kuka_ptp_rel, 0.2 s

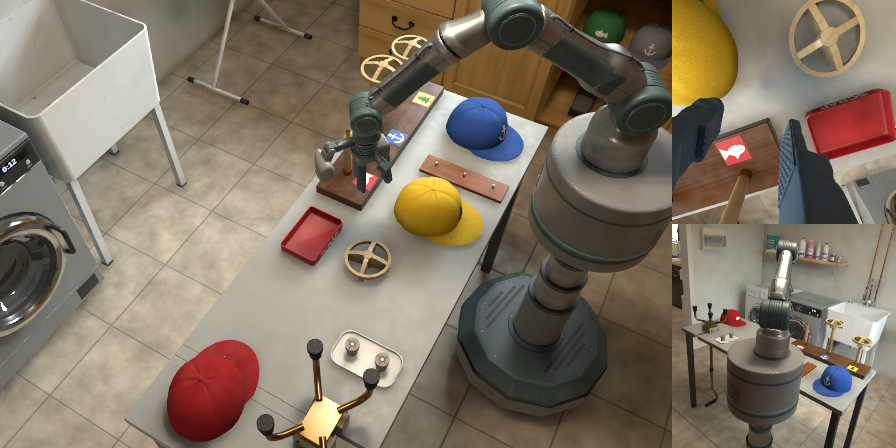R joints -45 50 88 0 43 69, 466 437 180, -1 -1 -100, 41 91 -1, 56. Torso joints 323. Base. Camera -215 1267 1422, 42 -44 -80, -73 -68 0

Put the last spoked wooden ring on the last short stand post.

PTP_REL {A1 -4.02, A2 2.97, A3 -2.38, A4 -0.57, A5 -0.50, A6 3.94}
